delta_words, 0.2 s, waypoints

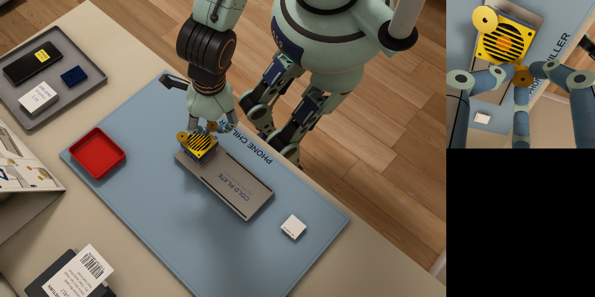R -29 755 443, 0 100 0, 77 0 64, 19, tips 0 -16 146, 16 10 146, -14 9 146. Base. Camera 888, -1 89 46, 100 1 0

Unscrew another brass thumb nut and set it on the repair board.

R left 21 up 3 away 35 cw 21 close 15t500507497i487493494m511495495 B500500500
